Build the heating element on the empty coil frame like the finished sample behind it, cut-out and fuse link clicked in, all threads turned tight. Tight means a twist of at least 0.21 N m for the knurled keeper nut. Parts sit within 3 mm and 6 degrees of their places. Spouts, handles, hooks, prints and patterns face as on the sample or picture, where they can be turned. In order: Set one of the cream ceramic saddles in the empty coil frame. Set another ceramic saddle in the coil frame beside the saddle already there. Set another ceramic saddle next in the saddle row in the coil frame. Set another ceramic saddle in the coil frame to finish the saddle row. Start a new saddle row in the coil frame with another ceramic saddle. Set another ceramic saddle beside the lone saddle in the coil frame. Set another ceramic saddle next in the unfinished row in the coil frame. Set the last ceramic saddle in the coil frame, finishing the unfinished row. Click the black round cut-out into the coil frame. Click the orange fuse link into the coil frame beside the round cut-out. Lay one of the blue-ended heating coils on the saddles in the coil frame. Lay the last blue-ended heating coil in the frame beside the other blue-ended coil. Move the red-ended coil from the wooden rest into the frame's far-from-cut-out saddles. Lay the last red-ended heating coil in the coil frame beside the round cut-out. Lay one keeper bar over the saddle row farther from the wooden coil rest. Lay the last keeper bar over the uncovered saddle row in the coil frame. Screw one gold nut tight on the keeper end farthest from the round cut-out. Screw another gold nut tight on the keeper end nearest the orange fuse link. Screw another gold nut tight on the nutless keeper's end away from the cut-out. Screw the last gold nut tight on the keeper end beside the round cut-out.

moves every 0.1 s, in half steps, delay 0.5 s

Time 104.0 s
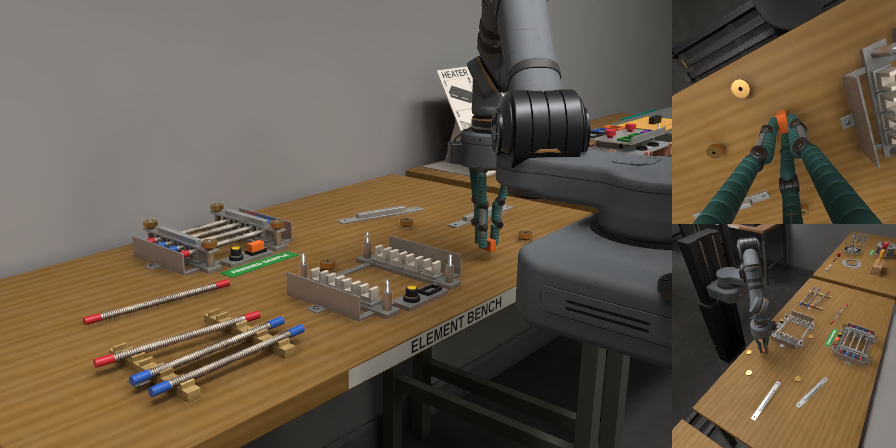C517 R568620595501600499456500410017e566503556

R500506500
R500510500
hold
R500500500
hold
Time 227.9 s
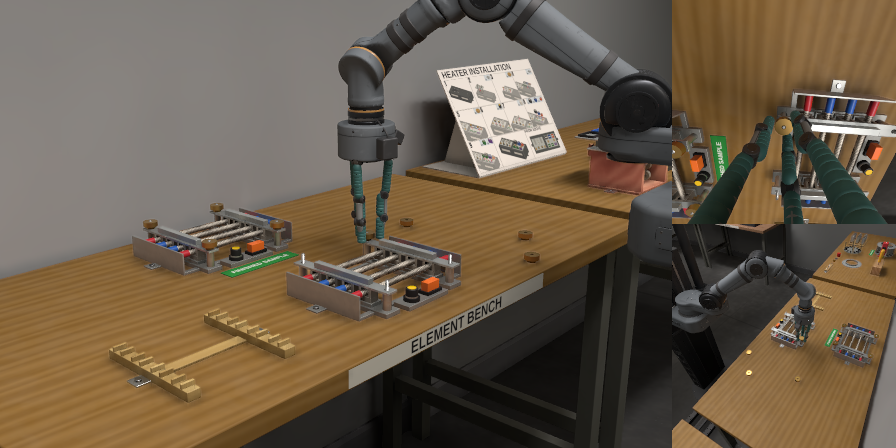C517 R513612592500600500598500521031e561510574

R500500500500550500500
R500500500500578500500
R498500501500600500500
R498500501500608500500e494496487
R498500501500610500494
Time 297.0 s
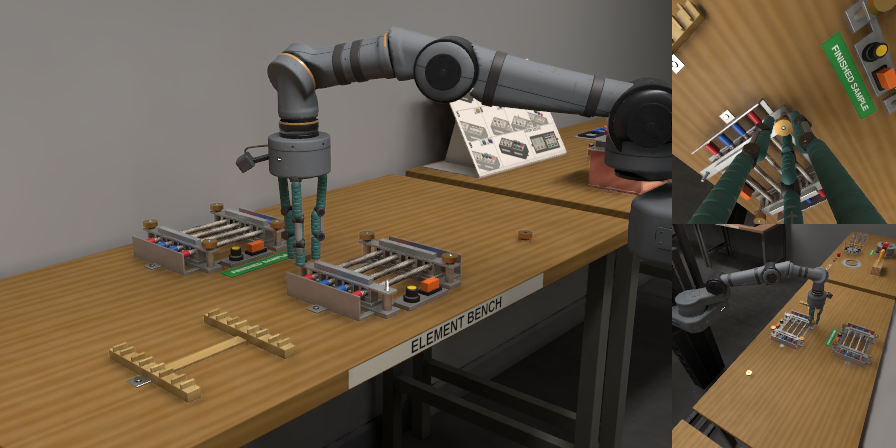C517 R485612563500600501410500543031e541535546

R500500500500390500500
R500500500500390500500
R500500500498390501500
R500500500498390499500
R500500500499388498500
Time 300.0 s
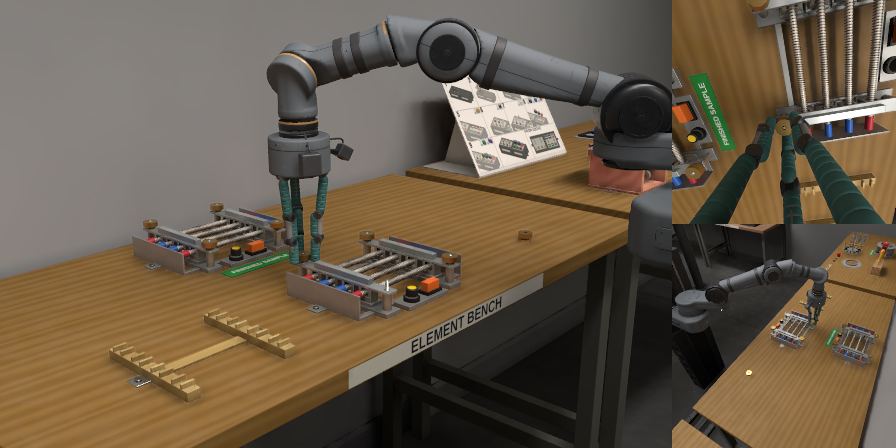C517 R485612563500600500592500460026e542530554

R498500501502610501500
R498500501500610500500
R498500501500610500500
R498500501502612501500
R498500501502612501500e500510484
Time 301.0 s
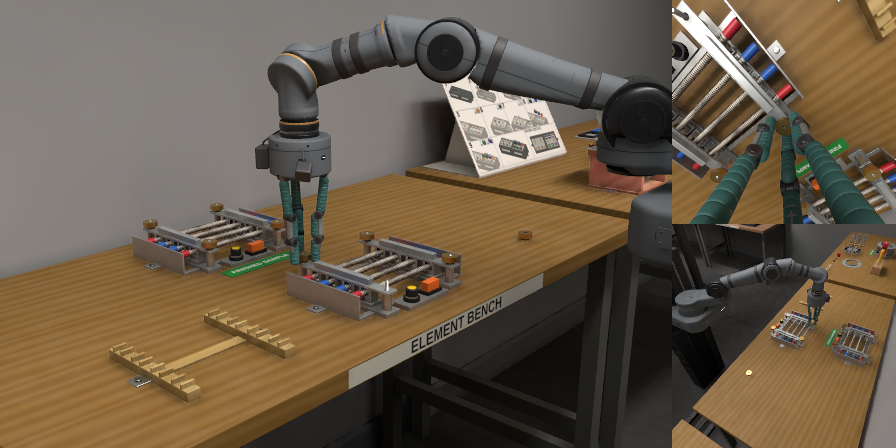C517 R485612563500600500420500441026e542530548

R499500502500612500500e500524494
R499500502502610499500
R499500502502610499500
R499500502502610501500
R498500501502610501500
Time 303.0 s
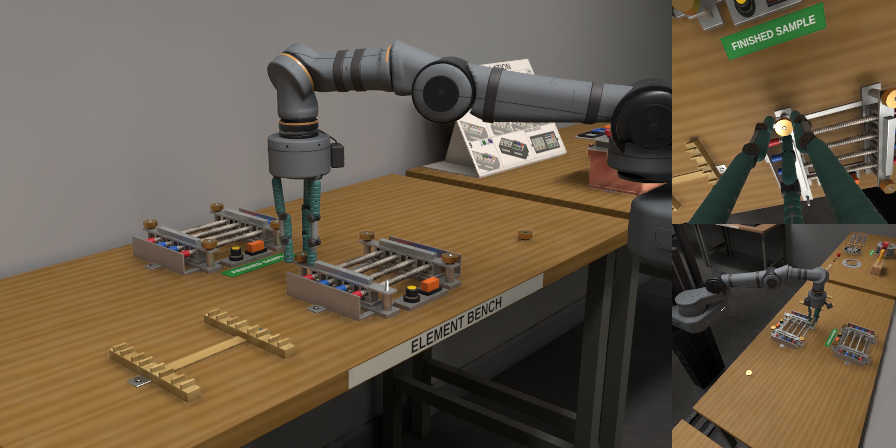C517 R485613563500600500511500599031e541542545

R500500500498390501500
R500500500498390501500
R500498500500390500500
R500500500500390500500
R499500498498388501500
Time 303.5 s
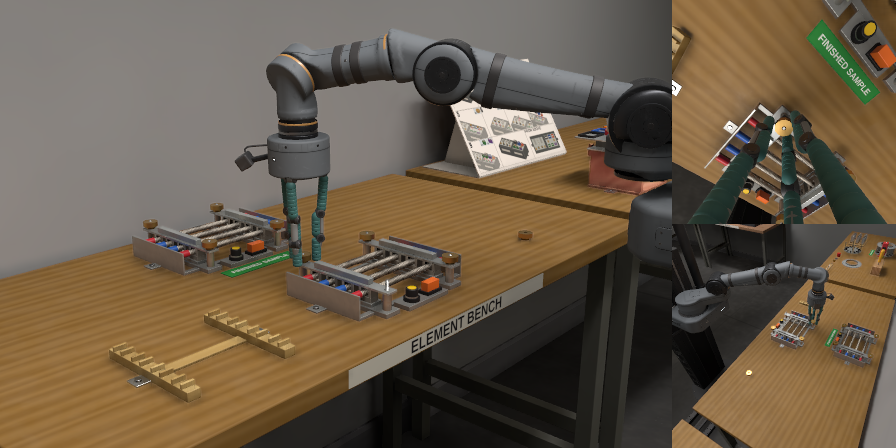C517 R485613563500600501420500560031e541537546

R500500500498388501500
R501498502498390501500
R501500502500390500500
R500500500500390500500
R499500498498390501500
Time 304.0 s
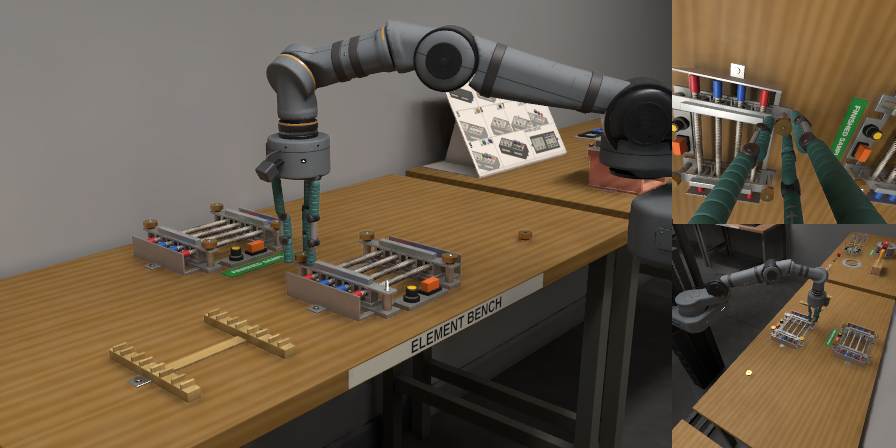C517 R485613563500600501408500461031e541532548

R500500500498390501500
R501500502500390500500
R500500500500390500500
R502500499499390498500
R502500499499390498500
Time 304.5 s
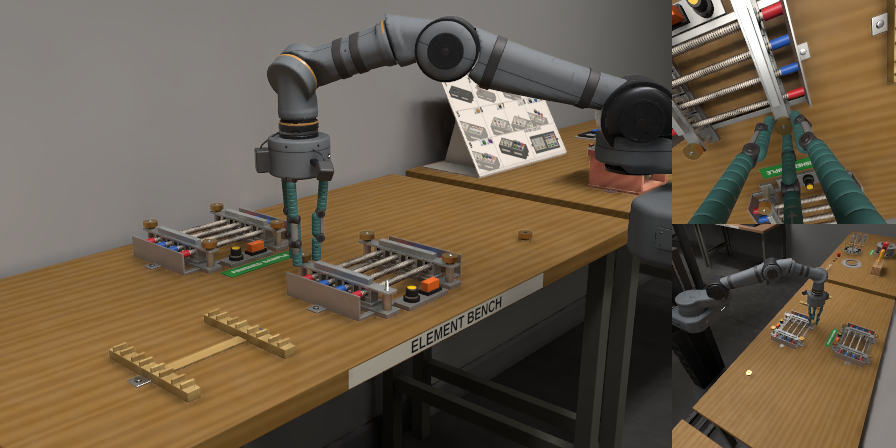C517 R485613563500600500487500401031e542529551

R500500500498390501500
R500500500498388501500
R500500500500392500500
R500500500500404500500
R500500500500420500500
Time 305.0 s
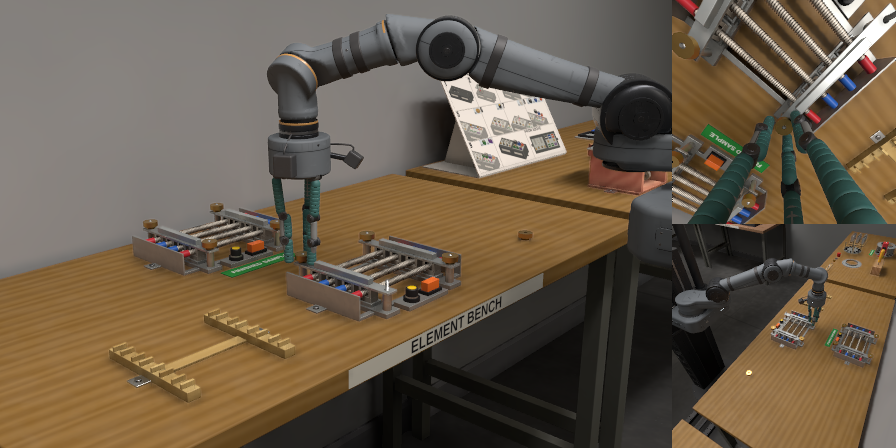C517 R485613563500600501579500439031e542529553

R500500500500454500500
R500500500500484500500
hold
hold
R500500500500524500491
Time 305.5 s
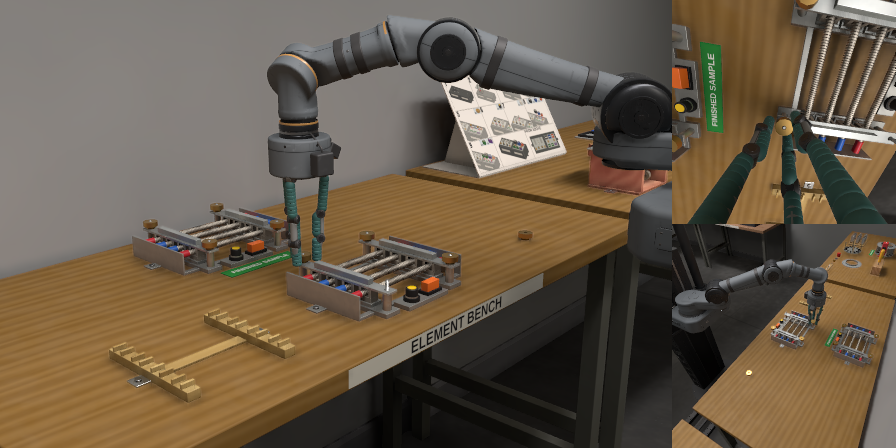C517 R485613563500600500596500527031e543530554

R500500500500552500500
R500500500500578500500
R500500500500600500500
R498500501500610500500
R498500501500610500494e494498487
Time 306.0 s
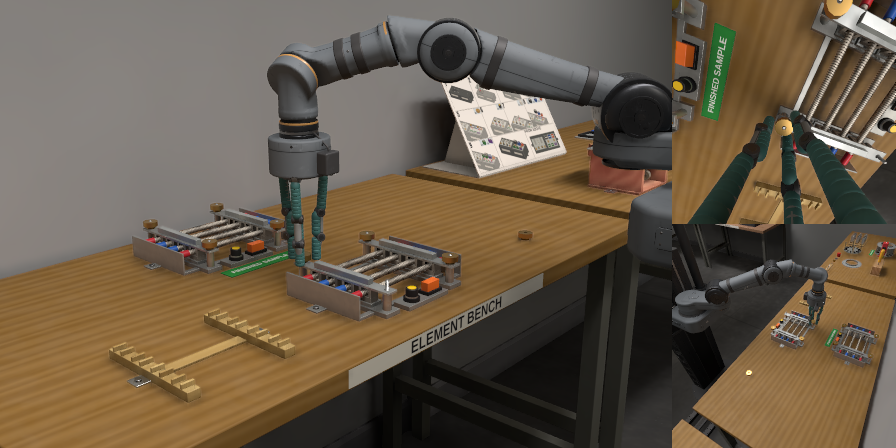C517 R485613563500600500596500528031e543530554

R498500501502610499500
R498500501502610499500
R498500501500610500500
R498500501501612502500
R498500501502612499500
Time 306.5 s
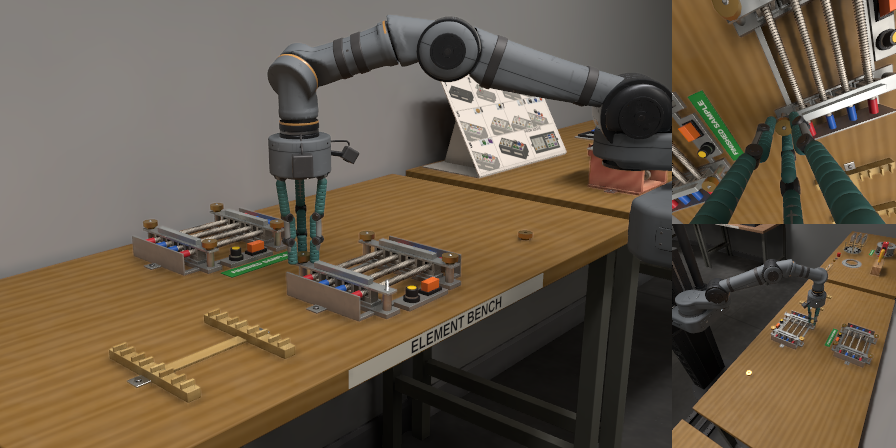C517 R485613563500600500581500442026e542529553

R498500501502610499500
R498500501501610502500
R498500501501612502500
R498500501502612499500
R498500501502610499500
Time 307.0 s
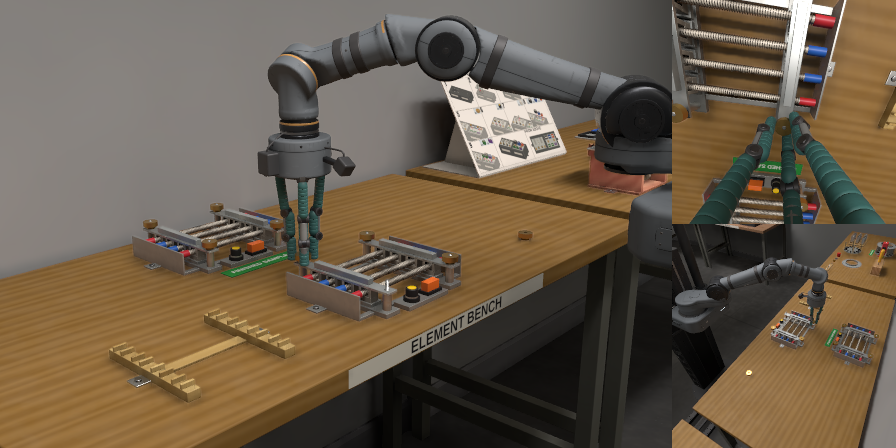C517 R485613563500600500490500400026e542530550

R499500502502610499500e499516490
R499500502502610499500
R499498502502610501500
R499498502502612501500
R498498501502612499500e500522492
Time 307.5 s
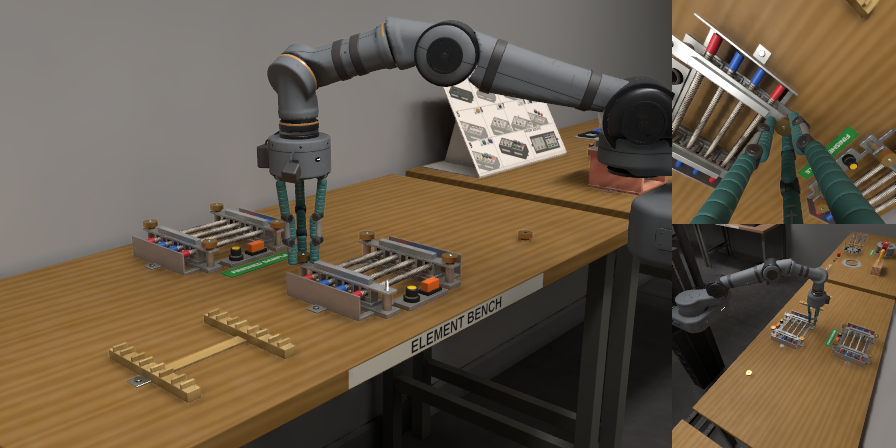C517 R485613563500600500409500458026e542531548

R498498501502610499500
R498498501502610499500
R498498501502610499500
R500498500502610499500
R500498500502610501500
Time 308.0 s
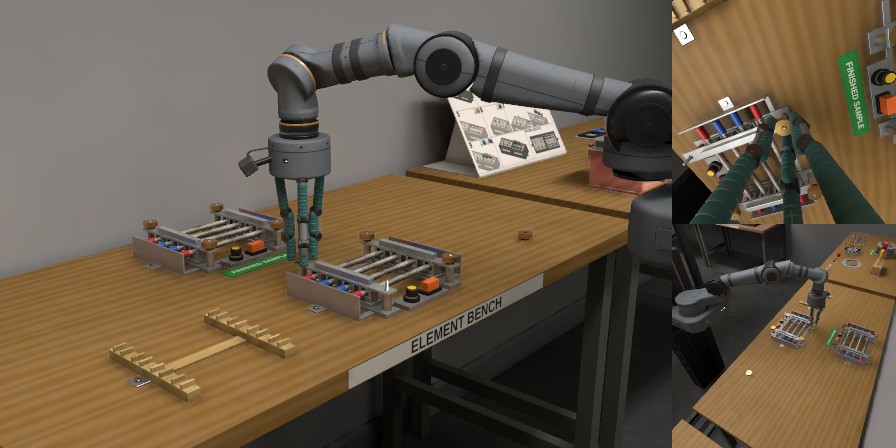C517 R485613563500600500419500558026e541536546

R500498500502606499500e501526496
R500498500500596500500
R500498500500558500500
R500498500500520500500
hold
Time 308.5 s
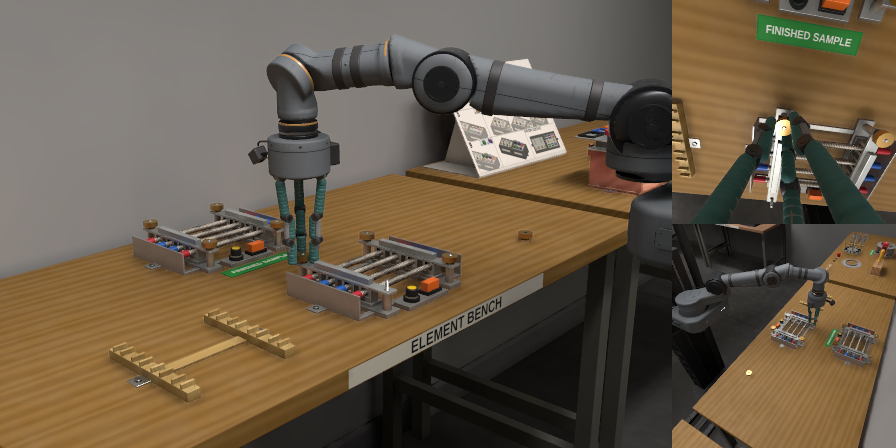C517 R485613563500600500509500600026e541541545

hold
R500498500500468500510
R500498500500432500505
R500500500500410500500
R499502498500398500500
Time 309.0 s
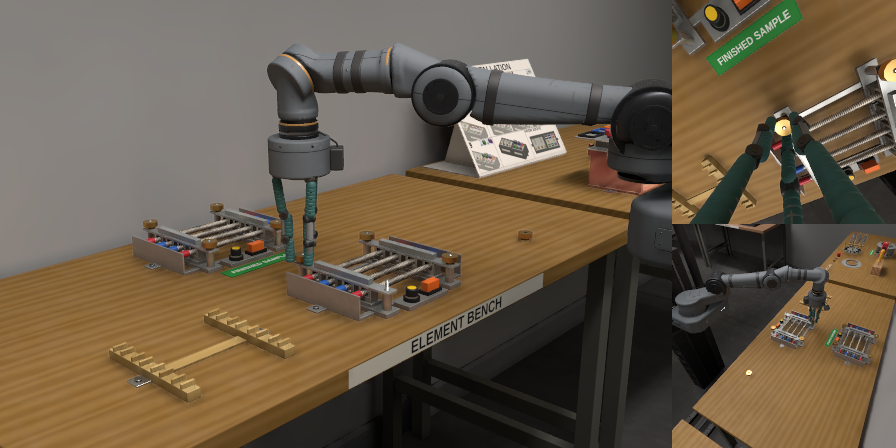C517 R485613563500600500552500585026e541545545

R499500498500392500500
R500500500498390501500e503484503
R501500502498390501500
R501500502500390500500
R499500498500390500500
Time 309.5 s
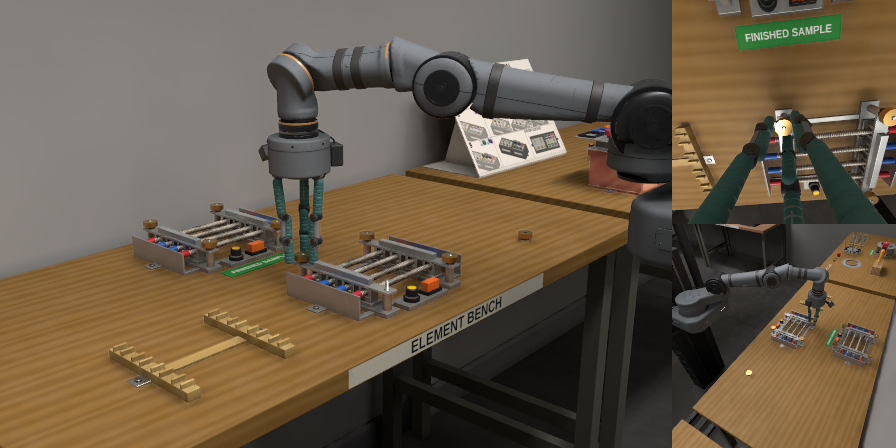C517 R485613563500600501492499600031e541540545

R499500498498392501500
R500500500498392501500
R501500502500390500500
R500498500500390500500
R500498500500390500500
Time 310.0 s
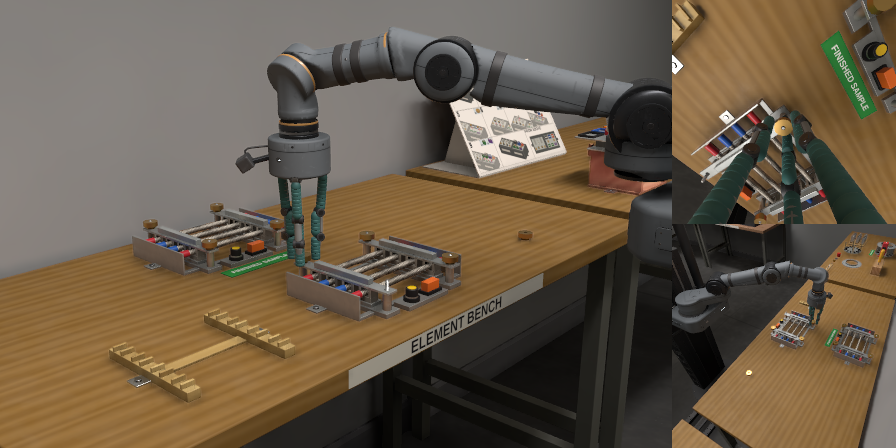C517 R485613563500600501410500544031e541535546

R501500502498392501500
R500500500498392499500
R500500500500390500500
R500500500500390500500
R502500499498390501500
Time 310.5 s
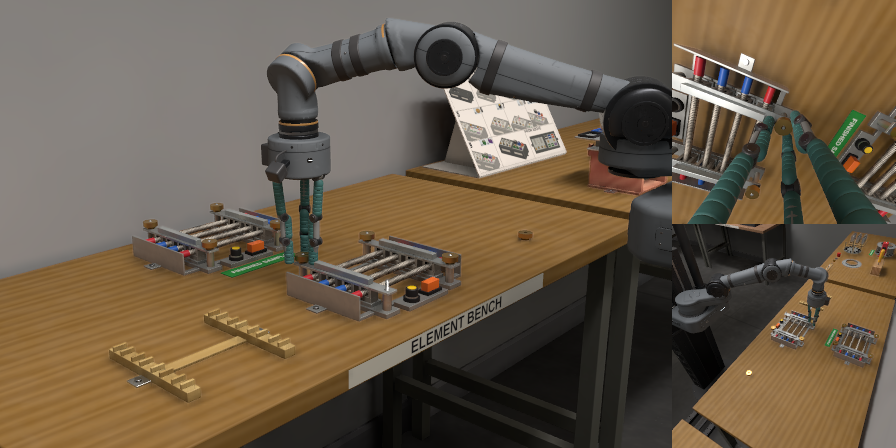C517 R485613563500600501417500445031e542530548

R500500500498390501500
R500500500500392500500
R500500500499392498500
R500500500499390498500
R500500500498392501500
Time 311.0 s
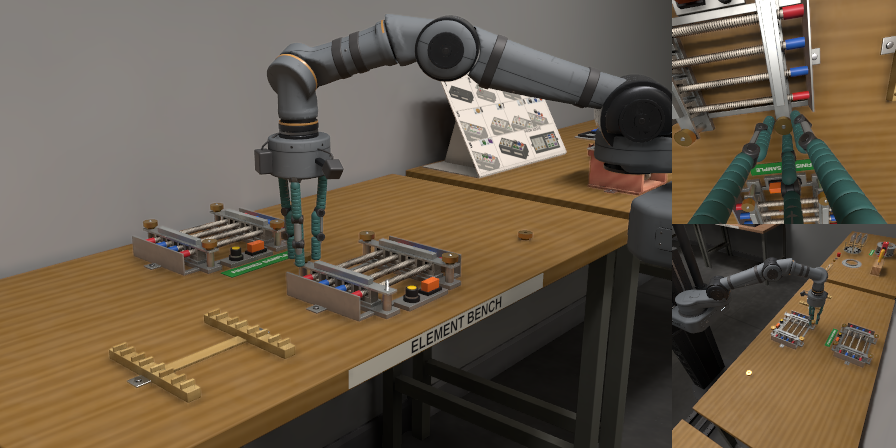C517 R485613563500600500505500400031e542529551

R500500500498404501500
R500500500500422500500
R500500500500454500500
hold
hold
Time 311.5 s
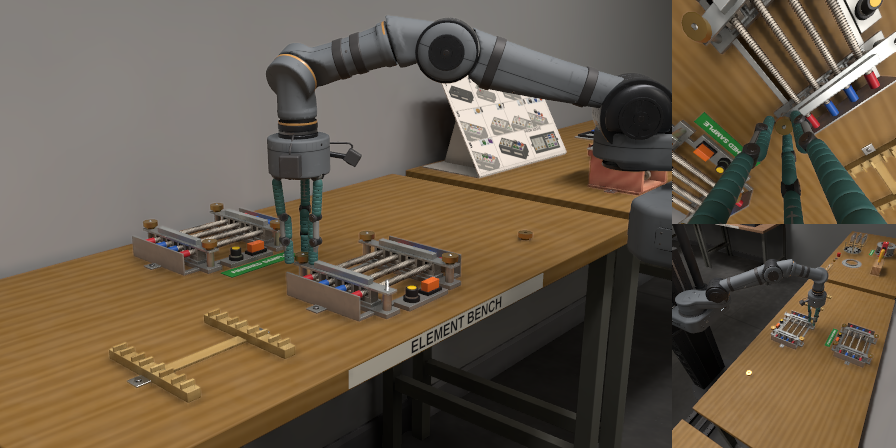C517 R485613563500600500588500453031e542530553

hold
R499500498500522500486
R499500498500546500500
R500500500502570499500
R500500500502590499500
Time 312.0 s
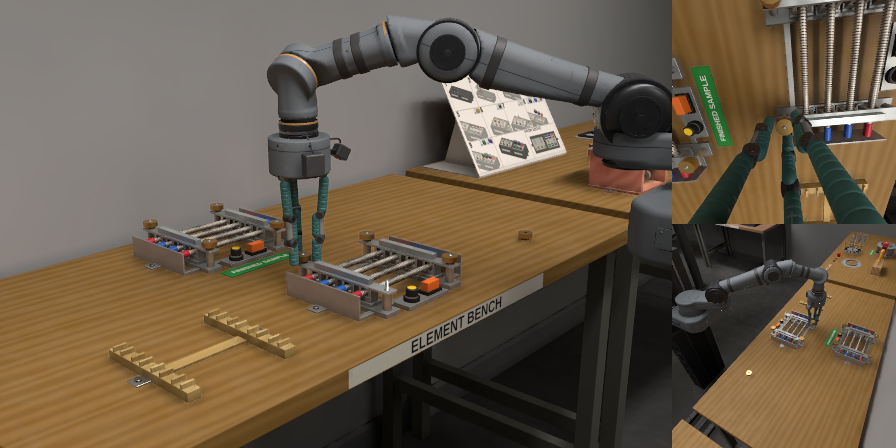C517 R485613563500600500599500488031e542530554

R500500500500598500500
R500500500500600500500e497498488
R500500500500600500500
R500500500502600499500
R500500500502600499500
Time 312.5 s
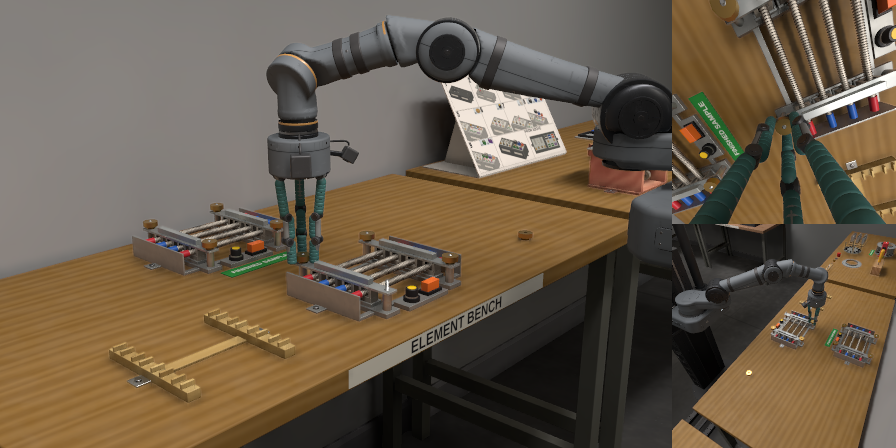C517 R485613563500600501581500442026e542530553

R500500500500600500500
R500500500500598500500
R500500500502598499500
R498500501502600499500
R498500501502600499500
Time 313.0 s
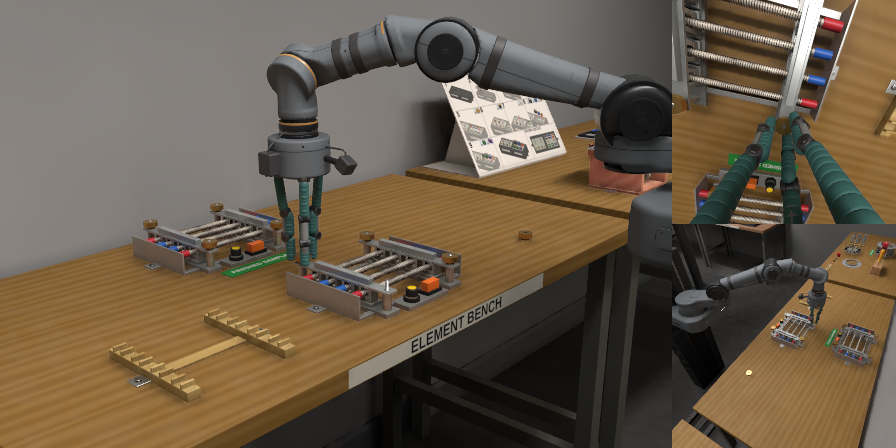C517 R485613563500600500501500400026e542529551

R498500501502600499500e499514488
R498500501502600499500
R498500501502600499500
R498500501502598499500
R498500501502588499500
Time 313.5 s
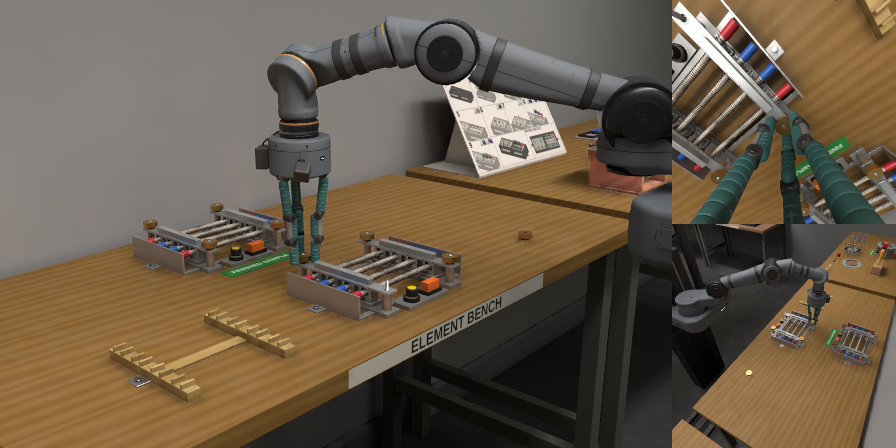C517 R485613563500600500420500440026e542531549

R498500501502578499500
R498500501502574501500
R498500501502574501500e497518490
R498500501502576499500
R498500501502574499500
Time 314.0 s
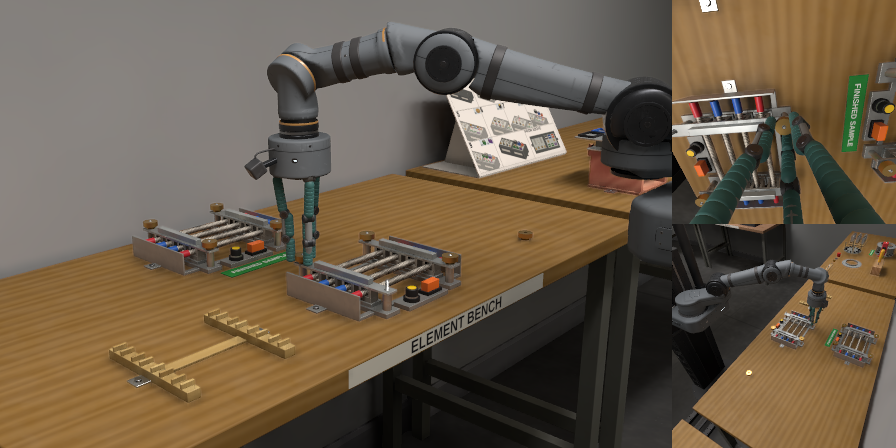C517 R485613563500600500404500527026e541534547

R500500500500488500500
hold
hold
hold
hold
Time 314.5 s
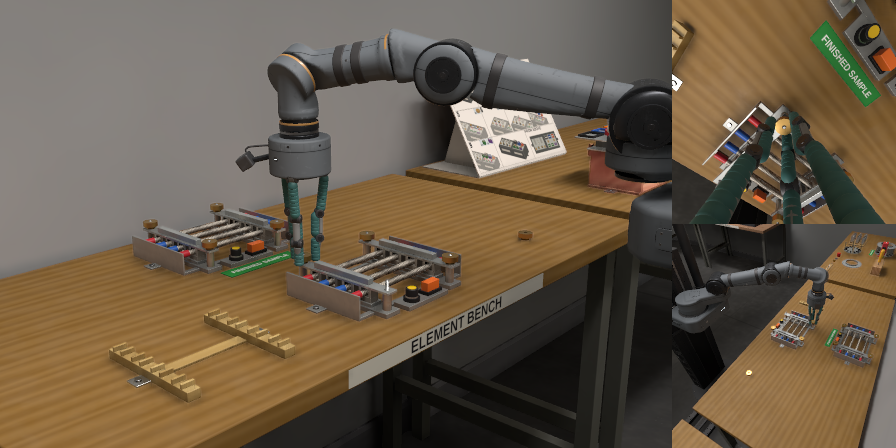C517 R485613563500600500441500581026e541538545

R498500501500506500500
R498500501500514500500
R498500501500514500500
hold
hold
R498500501500504500510
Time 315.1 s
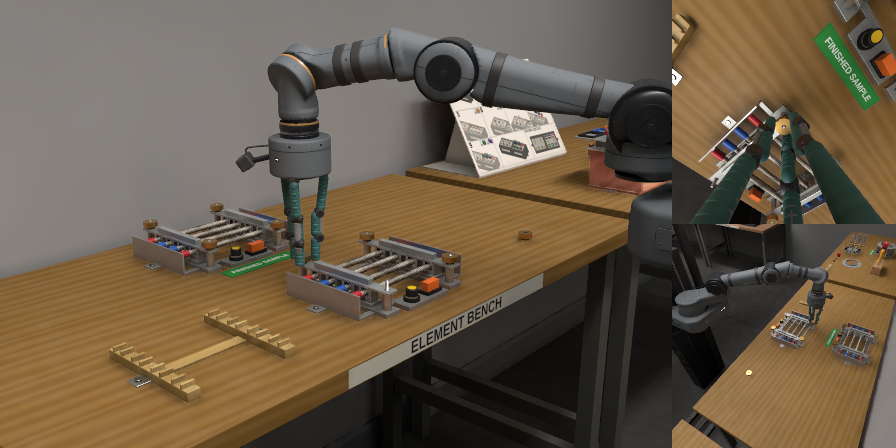C517 R485613563500600500429500570026e541537546

R498500501500502500505
hold
hold
hold
hold
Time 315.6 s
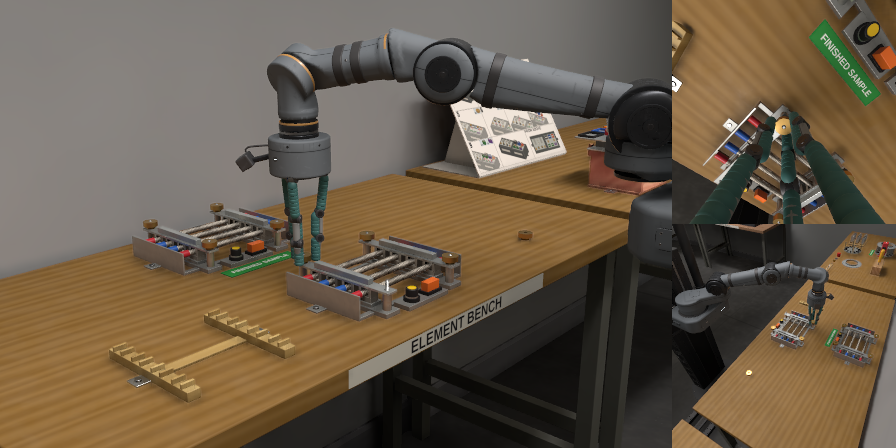C517 R485613563501600500433500574026e541537546

hold
R502474499
R507450502
R534450520501492502500e529434499
R568466538500484500500e551416499
R594480549498478501500e566420505
R607492558500474500500e569434509
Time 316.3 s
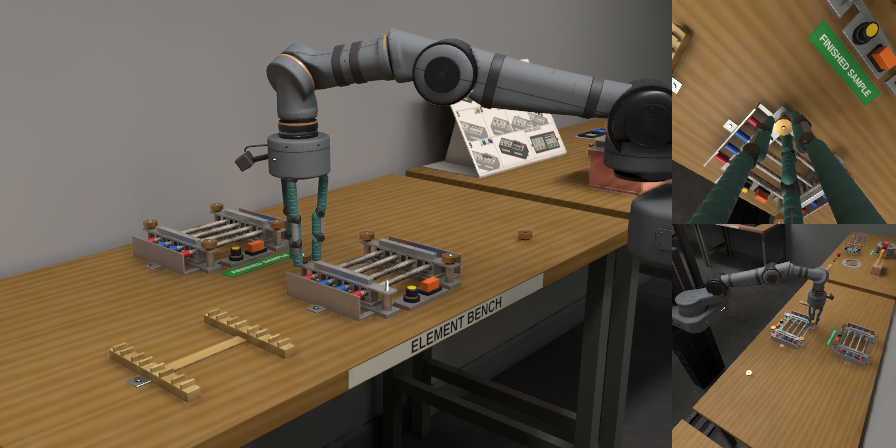C517 R485612563501600500433500574031e541536546

R614500563499472498500
R616502562499472498500
R614500563499474498500
R614500563499474498500
R612500563499472498500
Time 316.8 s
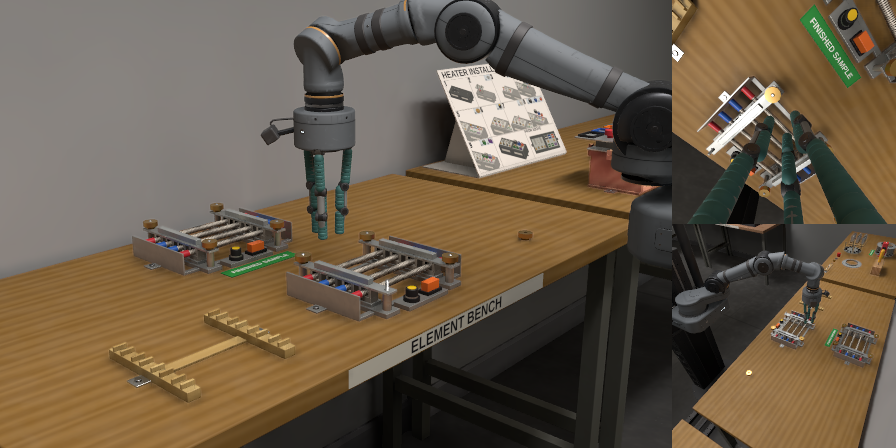C517 R501603572499600500424499565031e556517547

R612500563501472498500
R612500563501474498500e555486527
R612500563499474498500e554490531
R612500563499472498500
R613500565499472498500
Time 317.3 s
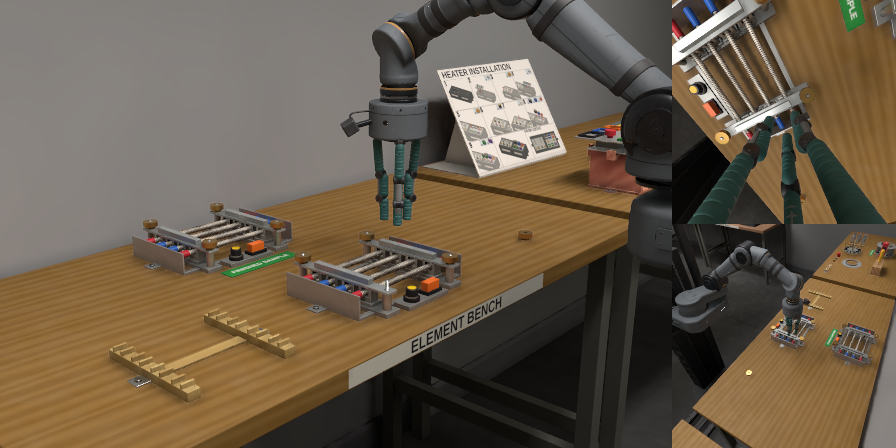C517 R532603589499600500410499543031e574505553

R612502563499474498500
R612502561499474498500
R604508557499474498500
R590518550500476500500
R556542533502486499500
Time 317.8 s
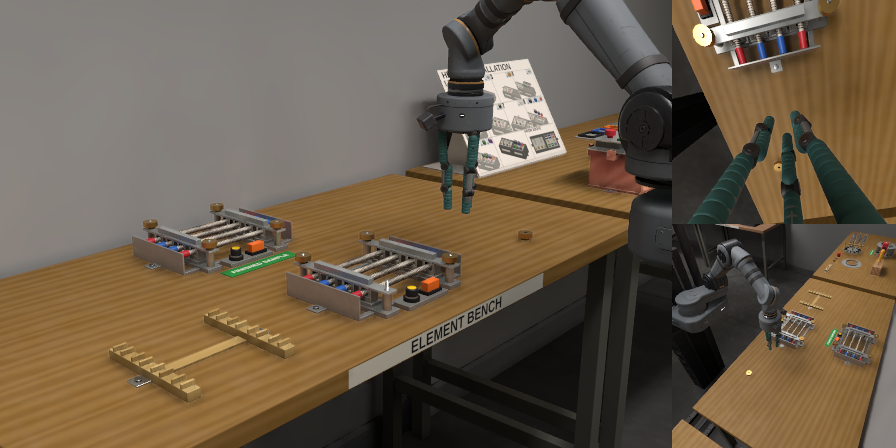C517 R563603606499600500402499518031e589500562

R524560514501494498500
R505554503
R498538501
R498520501
R499506498
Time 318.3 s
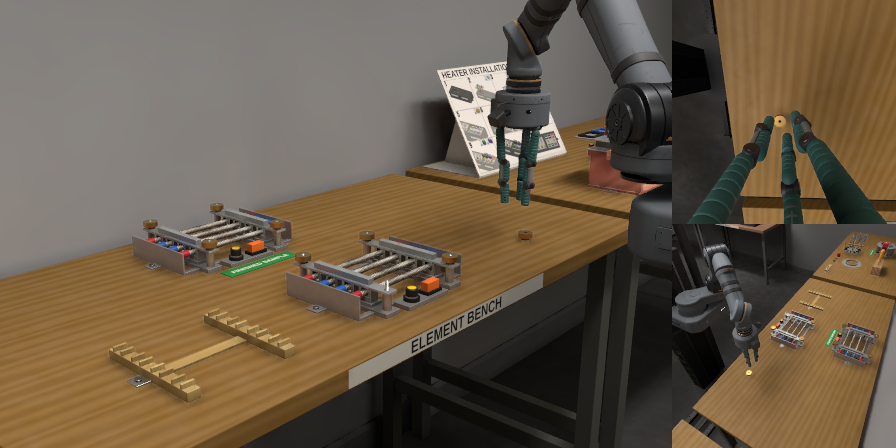C517 R590606621499600499400499496031e600501573

hold
hold
hold
R502516499500500500510
R504530499
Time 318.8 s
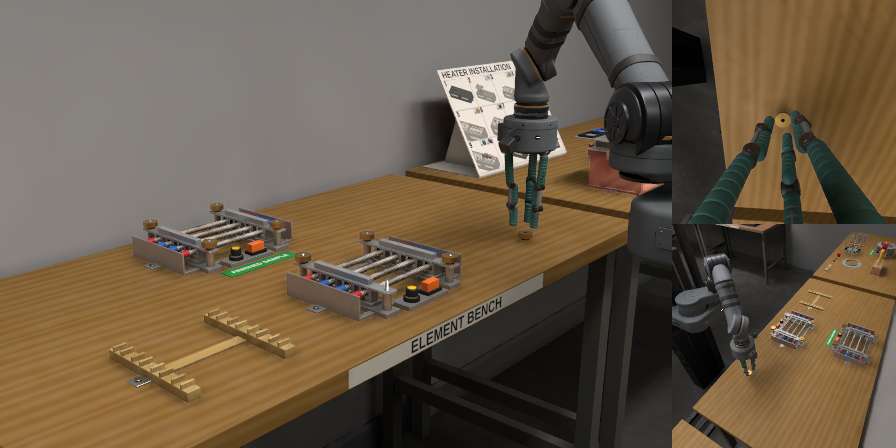C517 R592617622500600499400500494031e600506577

R502532499
R500524500e501518502
R500514500
hold
R500500500
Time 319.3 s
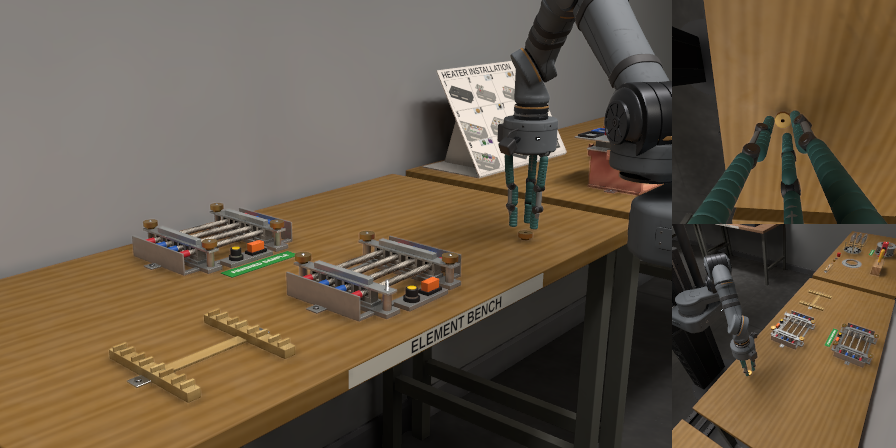C517 R592619622500600500400500494034e600507578

hold
R500500500500500500460
hold
hold
hold
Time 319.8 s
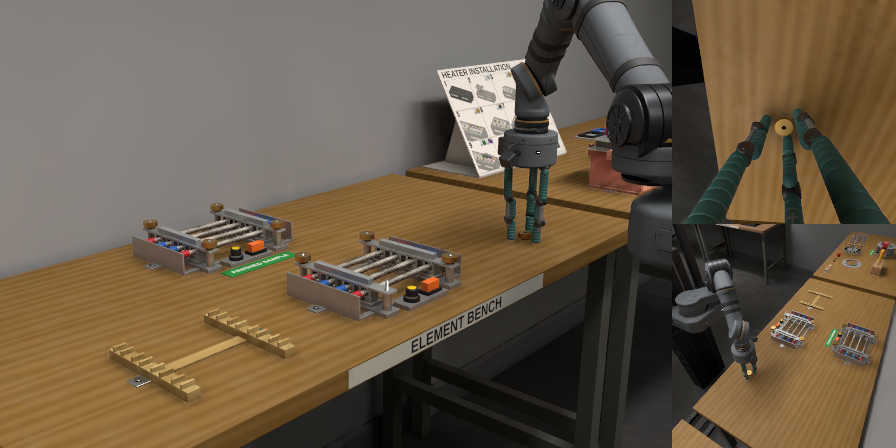C517 R592623622500600500400500494041e600510579

hold
hold
hold
hold
hold
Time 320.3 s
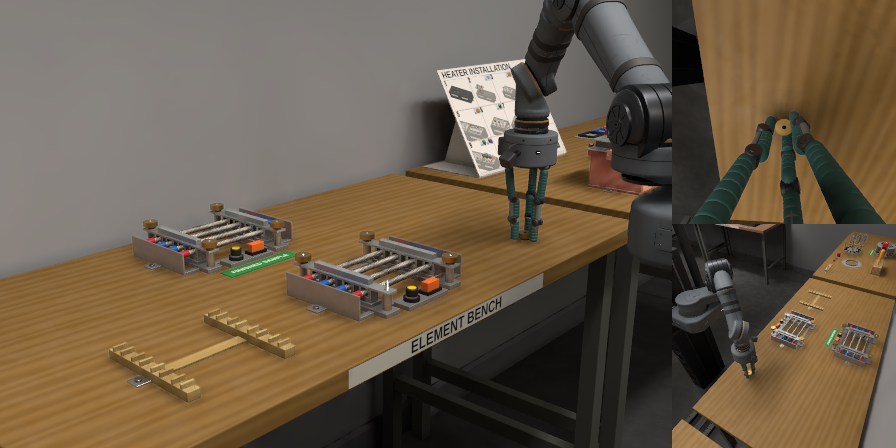C517 R592623622500600500400500494026e600510579

hold
R500472500
R499444498501498502500
R496418493500492500500
R487408483500480500500
R466432459498452501500
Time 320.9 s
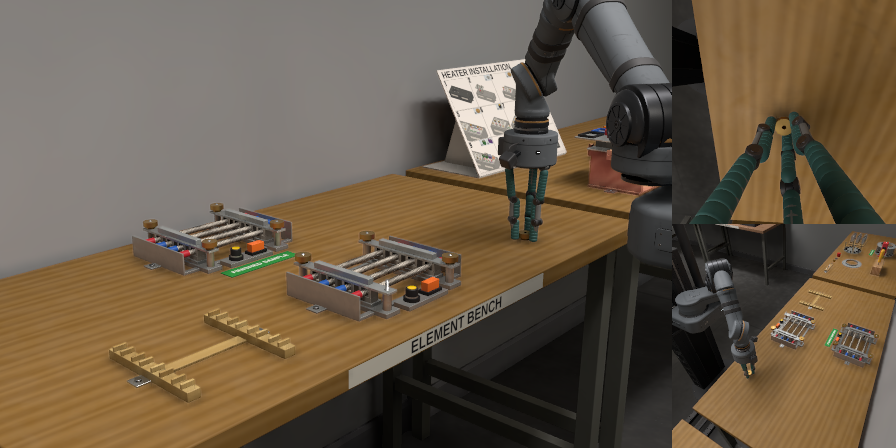C517 R592623622500600500400500494025e600510579

R447466433498426501500
R435488420499408498500
R429496413500400500500
R429500413498398501500
R429500413498398501500e474496441
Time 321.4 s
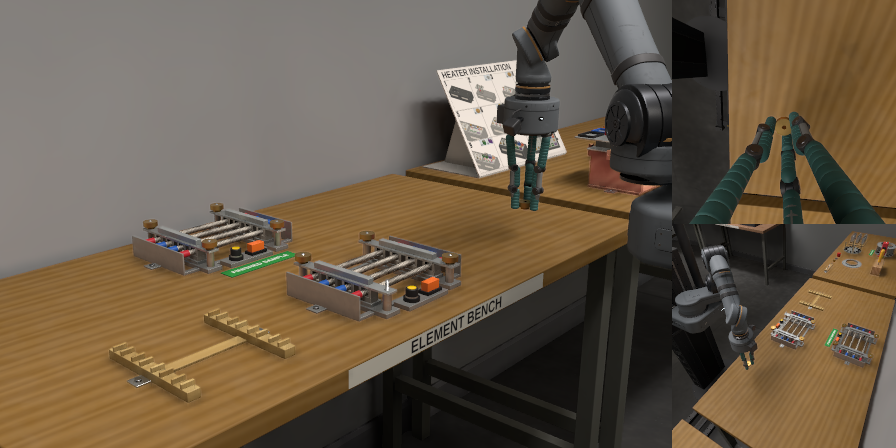C517 R589604617499600500403499476025e600499568

R431500413498398501500
R431500411500398500500
R429500413501398502500
R429500413498400501500
R431500413498400501500
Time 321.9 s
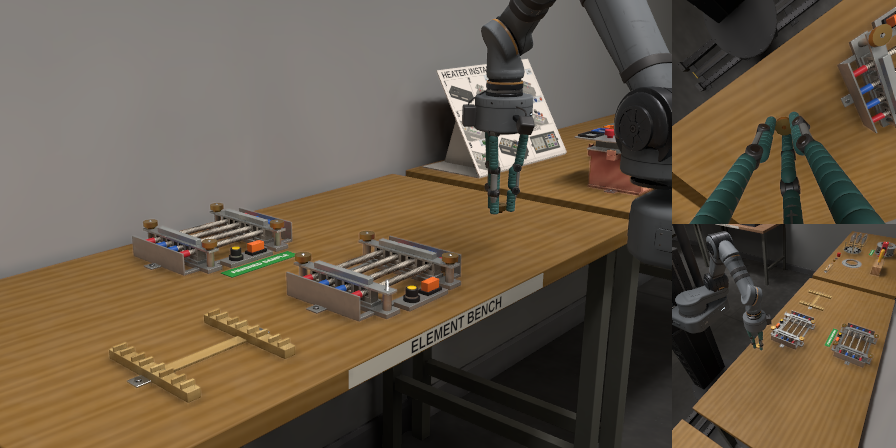C517 R570603595500600500461500408025e592494552

R430500415499398502500
R429500413499398502500
R429500413500398500500e467510455
R430500415500398500500e469514454
R429500413499398502500
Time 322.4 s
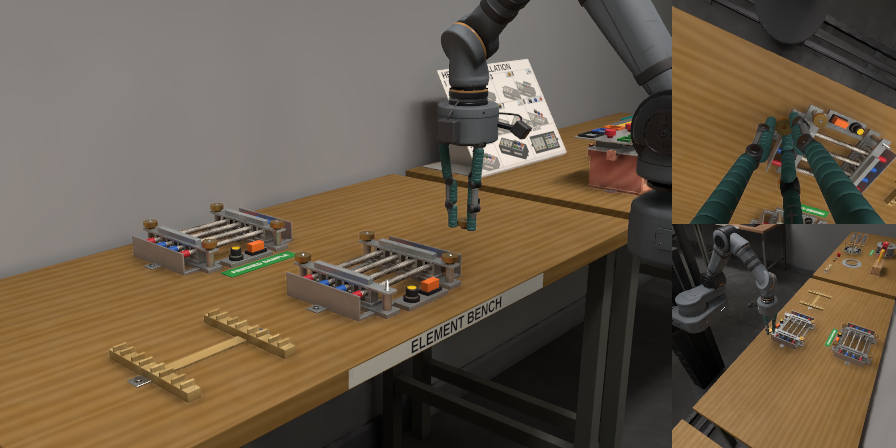C517 R551603570501600500554500416025e585493538

R432500415499400502500
R435502420500406500500
R446506436500424500500
R460514453499444502500
R481520476499470502500
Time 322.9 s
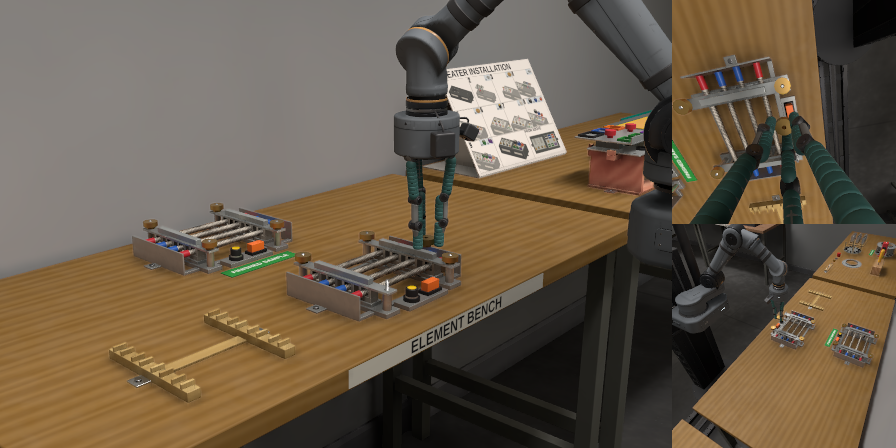C517 R531603547500600501600500497025e575496526

R495524495499490502500
R500516500
R501506502
hold
hold
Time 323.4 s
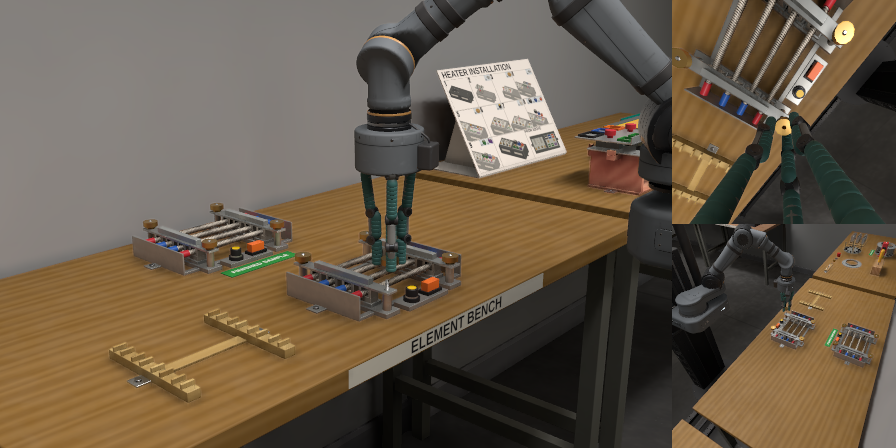C517 R518605531500600502583499556025e567500519

hold
hold
hold
R499502498
R499506498
R498508499
